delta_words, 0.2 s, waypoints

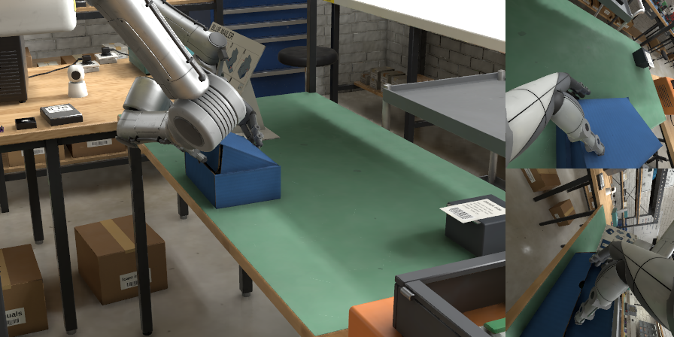R -150 598 1733, 61 76 21, -35 2 94, 104, tips 9 -10 133, 24 112 135, 7 113 135, -12 114 130. L -47 590 1853, -7 38 -92, -82 -55 -17, 104, tips 9 10 133, 24 -111 135, 6 -113 135, -11 -111 132. Base. Camera 1477, -1 35 94, 100 2 0

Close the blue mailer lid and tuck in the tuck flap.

R right 2 down 6 tipnear 1 cw 1 tipleft 1 close 1t500500500i500500500m500498500r498496502 L left 6 down 6 near 2 tipaway 1 tipright 1t500500500i500499500m500501500r497504501 B500500500
